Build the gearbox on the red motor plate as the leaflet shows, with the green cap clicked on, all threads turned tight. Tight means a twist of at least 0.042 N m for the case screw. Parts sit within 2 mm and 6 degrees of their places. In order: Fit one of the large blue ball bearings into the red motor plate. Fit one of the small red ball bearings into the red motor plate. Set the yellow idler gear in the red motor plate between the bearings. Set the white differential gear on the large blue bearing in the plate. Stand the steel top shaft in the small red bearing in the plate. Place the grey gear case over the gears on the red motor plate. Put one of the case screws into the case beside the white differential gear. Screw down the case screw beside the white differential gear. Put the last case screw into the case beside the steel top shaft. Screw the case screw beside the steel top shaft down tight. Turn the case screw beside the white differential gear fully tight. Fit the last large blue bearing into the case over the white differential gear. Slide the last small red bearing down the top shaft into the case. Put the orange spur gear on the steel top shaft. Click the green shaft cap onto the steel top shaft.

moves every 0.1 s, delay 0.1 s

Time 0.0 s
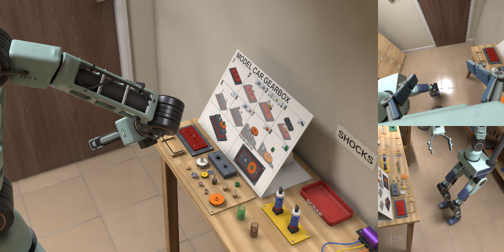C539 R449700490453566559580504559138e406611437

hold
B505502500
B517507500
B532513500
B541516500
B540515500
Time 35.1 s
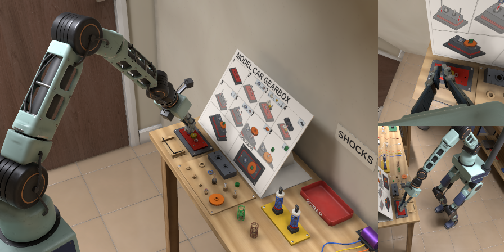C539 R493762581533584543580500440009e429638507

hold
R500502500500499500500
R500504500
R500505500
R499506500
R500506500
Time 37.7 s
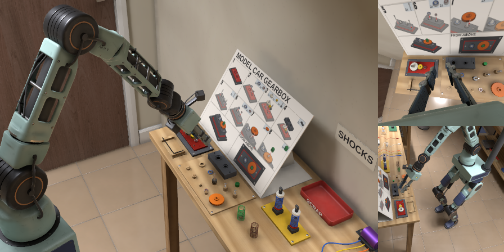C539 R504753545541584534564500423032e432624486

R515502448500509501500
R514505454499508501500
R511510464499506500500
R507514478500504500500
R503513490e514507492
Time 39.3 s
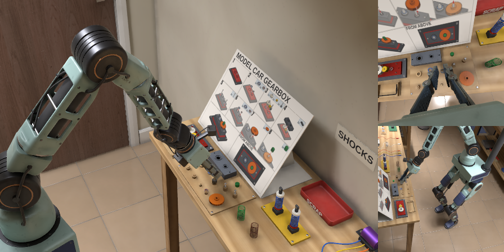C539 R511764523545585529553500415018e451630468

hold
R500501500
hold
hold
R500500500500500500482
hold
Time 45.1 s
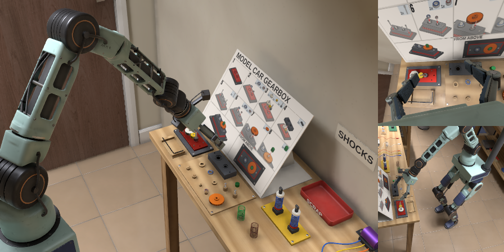C539 R510758553545584531558500418130e432632499

R521511469500512500500
R512513481500508500500
R506514491
R502509497
R500503500
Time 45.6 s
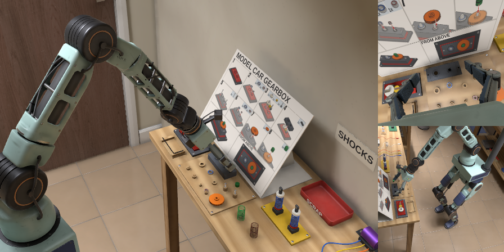C539 R518765542549584524544500410130e441635495

hold
R500500500500501500500
hold
hold
hold
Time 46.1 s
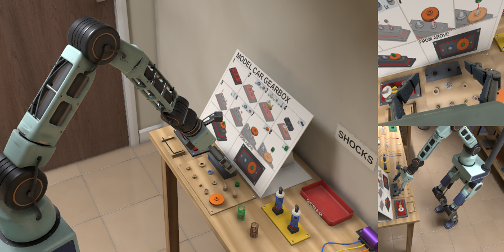C539 R518765542550584524544500410130e441635495

R500505500500500500493
R500510500
R501514500
R501515500
R500512500
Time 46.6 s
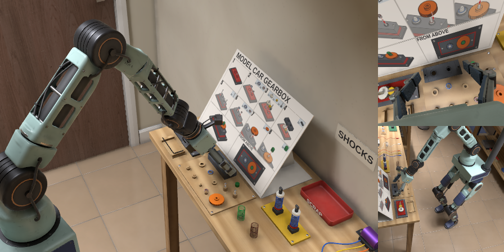C539 R518771542550584524544500410123e447638493

R500508500
hold
R500501500
hold
hold
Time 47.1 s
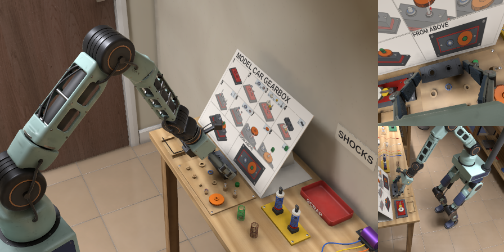C539 R518773542550583524544500410123e449640492

hold
R500500500500500500480
hold
hold
hold
hold
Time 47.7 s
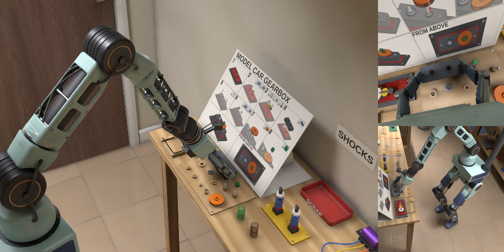C539 R518773542550583524544500410111e449640492

hold
hold
R500498500
R499494501
R498484502
R496475505
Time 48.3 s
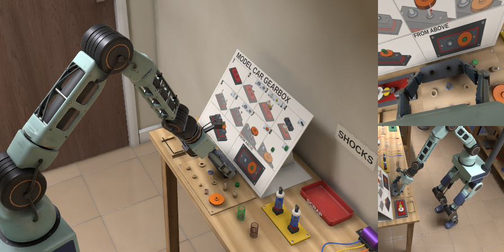C539 R518770542550583524544500410111e446638493

R491478513
R486486521
R484490526e448507544
R481488530e443513545
R477487534e440518541
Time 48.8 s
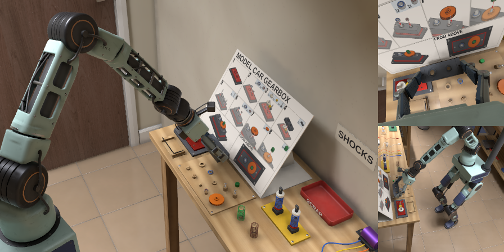C539 R509760555549584524544500410111e421638512

R474485539e441520534
R474486540e448521527
R476490538500500500500e457522521
R477495535e464523517
R484505524e476522514
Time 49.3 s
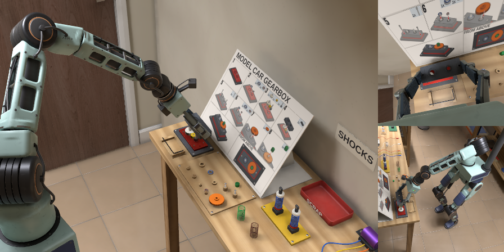C539 R496754575550584524544500410111e394650526

R493516510e491519511
R500521502e501513507
R501517500e505507504
R500510500
hold
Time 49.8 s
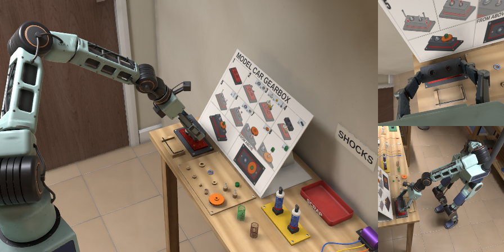C539 R495762577550583524544500410111e393656530

hold
hold
R500500499
hold
hold
hold
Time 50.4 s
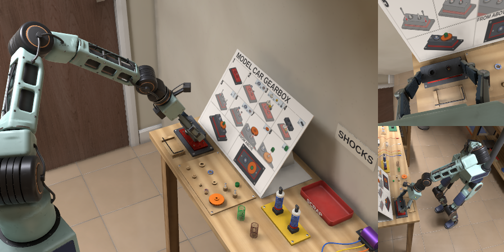C539 R495763576550583524544500410111e393656530

R500501500
R501503501
R502505501500500499500
R501506500
R499506500
R500505500
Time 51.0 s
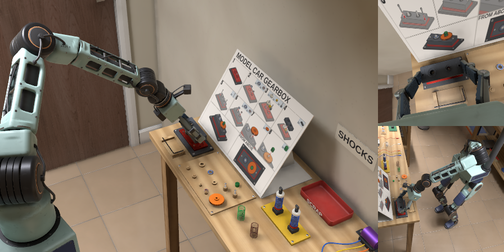C539 R496766576550583524544499410111e394657530

R500504500
R500505500
R500505500
R500505500
R500505500
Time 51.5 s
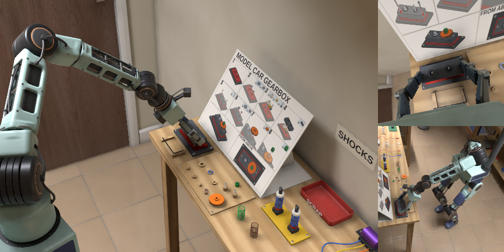C539 R496768576550583524544499410111e395658531

R500505500
R500505500
R500505500
hold
R500503500
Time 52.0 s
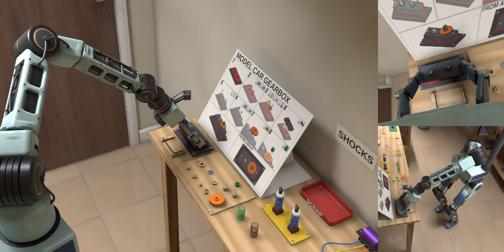C539 R496770576550583524544499410111e396659531

hold
hold
R500501500500500500511
R500500500
R501499500
R501497500
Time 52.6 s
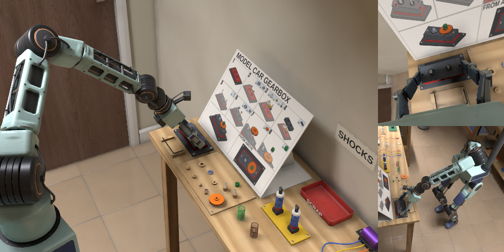C539 R496770576550583524544499410122e396659531

R500494500
R499488500
R499478500
R501468499
R504465492498495502500
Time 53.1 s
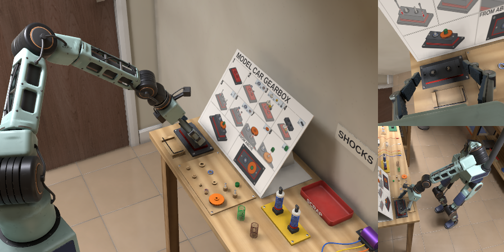C539 R496763576550583524544500410122e393655529

R508470483495489503500
R514482469491483505500
R516496461489477506500
R519501456488474507500
R519502456488474507500
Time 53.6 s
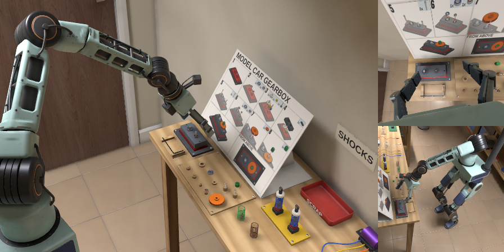C539 R502753562536590524569492428122e409641518

R519503456488474507500e539498487
R518503456488474507500e536503490
R518503456488474507500e535506491
R519503456488474507500e534509492
R519503455488474507500
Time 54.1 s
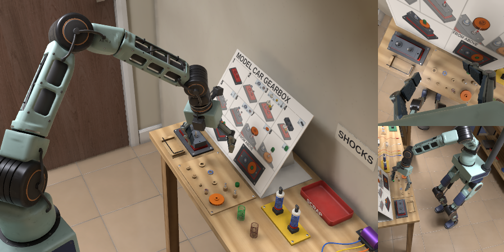C539 R513754535511599513597492477122e430643512

R518504457488476506500
R515508465490480505500
R510513475493485504500
R506513486496492502500
R502511495
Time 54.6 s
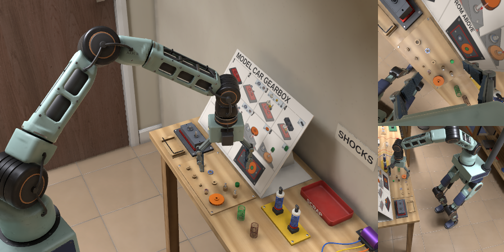C539 R520759519500600500600500510122e442649510

R500506499
hold
hold
hold
hold
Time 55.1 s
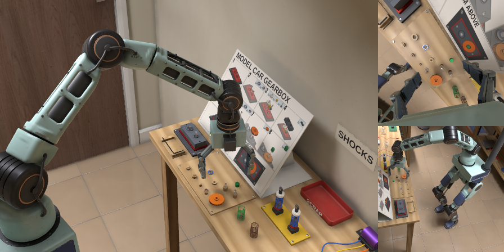C539 R520761518500600499599500510122e442650510

R500502500500500500460
R500503500500500500460
R500504500500500500460
R500504500500500500460
R500505500500500500460
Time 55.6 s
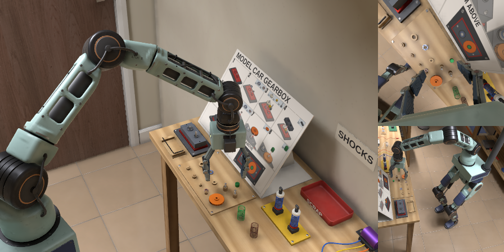C539 R520762518500600499599500510082e443651510

R500504500500500500460
R500504500500500500460
R500504500500500500464
R500504500
R500504500
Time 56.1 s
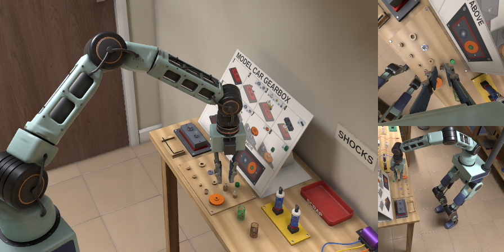C539 R520765518500600499599500510017e444652511

R500506500
R500506500
R500504500
hold
hold
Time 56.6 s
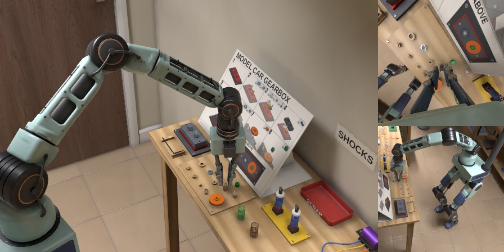C539 R520767518500600499599500510017e444653511

hold
R500499500500500500483
hold
hold
hold
hold
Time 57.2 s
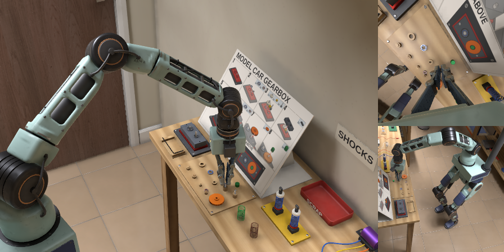C539 R520767518500600499599500510006e444653511

hold
R500496500
R500487500
R498477504500498500500
R496471510500495500500
R491474521500490500500
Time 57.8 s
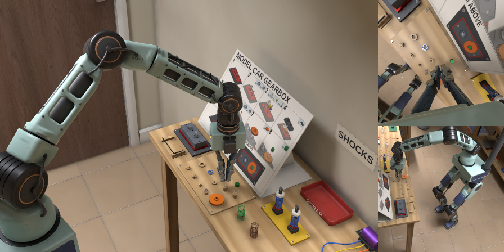C539 R519760520500600499599500512005e441648510

R484485535500483500500
R480494545499478500500
R479498548499477500500e486505513
R479499548500476500500e487507513
R479499546501477500500
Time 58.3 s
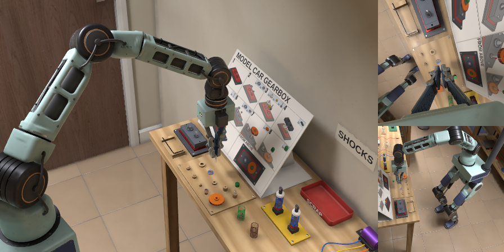C539 R510753541500600498589500546005e433648515

R479498547501477501500
R479498547501477500500
R479498548500476500500
R479498547500477500500
R480498547501477500500
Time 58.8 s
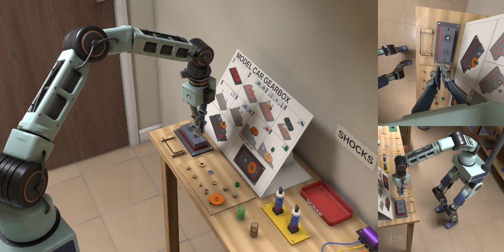C539 R499752566501600498560501580005e430654520

R479498547501477500500
R481503542501479500500
R486512532501484500500
R492516521501490501500
R497514509500496501500
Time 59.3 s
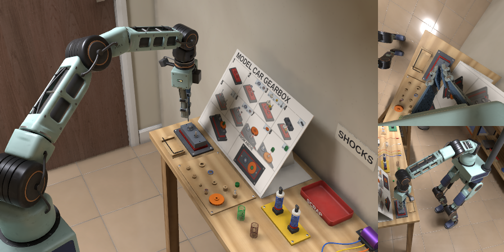C539 R489755588501600499527501596005e431665526

R500510502
hold
hold
hold
hold
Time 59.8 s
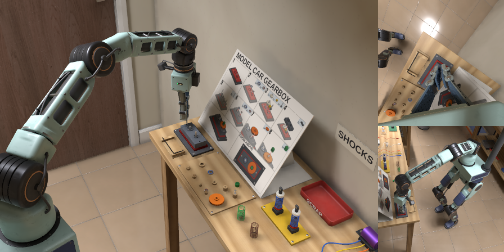C539 R488759589500600499525501597005e431667527

hold
R500501499
R500503499
R499505500
R499506500
R500505500
R500505500
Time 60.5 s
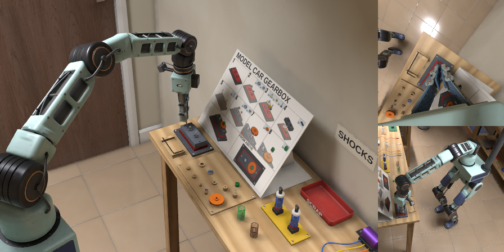C539 R488761589500600499525501597005e431667527

R500505500
R500505500
R500505500
R500505500
R500505500
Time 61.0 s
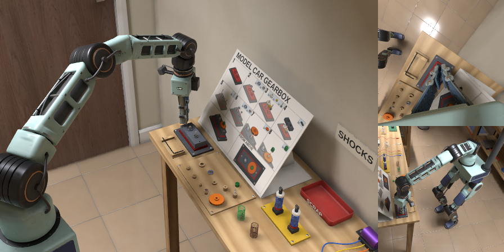C539 R488763589500600499525501597005e431669527

R500505500
R500504500
hold
hold
hold
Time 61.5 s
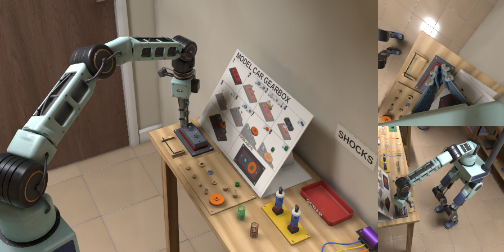C539 R488765589500600499525501597005e431669527

R501501502500524500500
R502501503500548500500
R503501503500557499500e494509506
R504500503500557499500
R504500502500558499500
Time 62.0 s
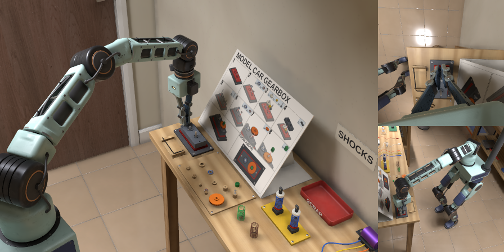C539 R489765590500600499586500551005e430673529

R504500501500558500500
R505500500500556500500
R504500499500553499500
R503500499500533499500
R501500500
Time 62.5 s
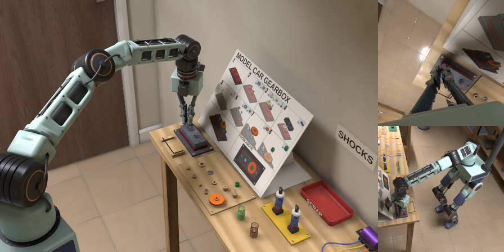C539 R491765590500600500592500461005e430676530

hold
hold
R500499500500496500510
R500498500500488500505
R498496500500474500500e498497500
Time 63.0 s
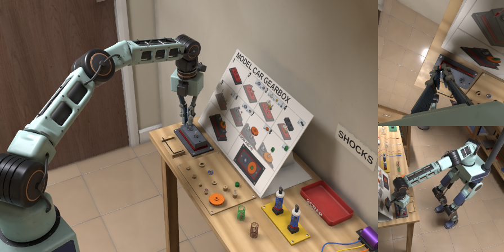C539 R491765590500600499595500468012e430676530

R497496500500460500500e497496500
R497497498500451500500
R498497496500445500500
R499498495500442500500
R501499496500445500500
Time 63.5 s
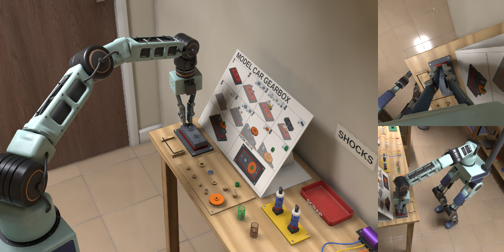C539 R490763589500600499583500556011e430671529

R501500497500466500500
R501500499500488500500
hold
hold
R500501500500481500489
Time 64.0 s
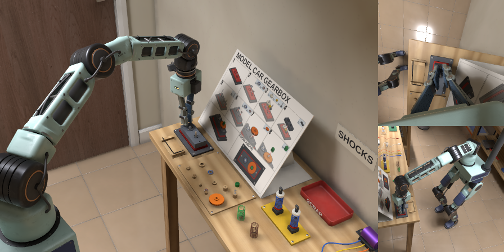C539 R491763588500600499562500579011e431670528

R500501500500461500500
R500501500500451500500
R500500500500447500500
R500500500500444500500
R500500500500445500500
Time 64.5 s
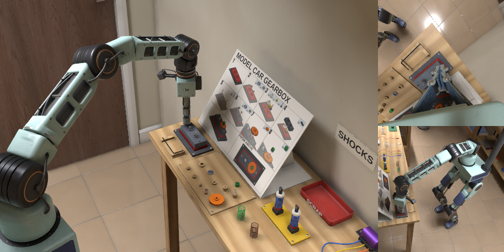C539 R490764588500600499467501595000e434668526

R500500500500445500500
R500500500500445500500e505499497
R500500500500445500500
R500500500500444500500
R500500500500445500500
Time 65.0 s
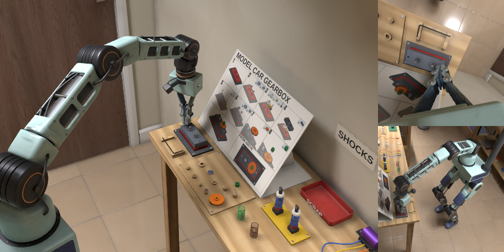C539 R490764588500600500405500530000e437667523

R500500500500444500500
R500500500500444500500
R500500500500444500500
R500500500500444500500
R500500500500446500500
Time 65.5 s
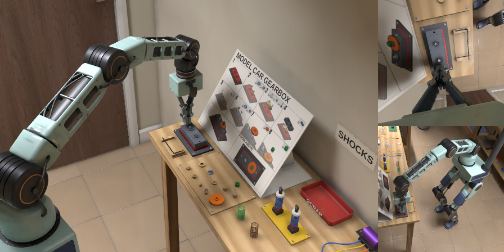C539 R490764588500600499427500432000e442666520

R500500500500446500500
R500500500500444500500
R500500500500444500500e505500497
R500500500500445500500
R500501500500449500500
